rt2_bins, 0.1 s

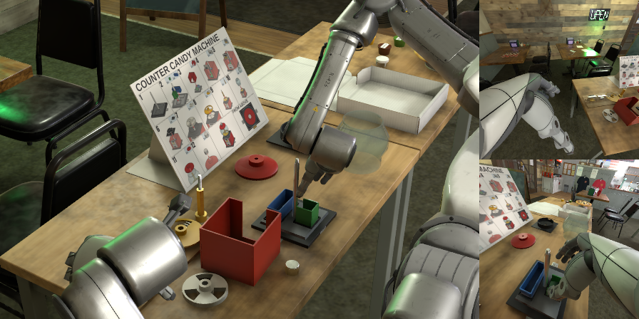R 515 -239 123, 42 2 -91, 5 -100 0, 61, tips 12 12 134, 25 90 135, 7 89 135, -11 90 131. L 443 449 392, 8 -54 -84, -99 -14 0, 104, tips 9 10 133, 25 -112 135, 6 -113 135, -11 -113 131. Base. Camera -109 1046 1092, 45 -71 -54, -85 -53 0

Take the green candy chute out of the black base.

0 128 127 125 128 128 128 104 128 128 128 128 128 128 128 128 128 128 128 128 128 128 128 128 128 128 0 128 128 128 128 128 128 128 128 128 128 128 128 128 128 128
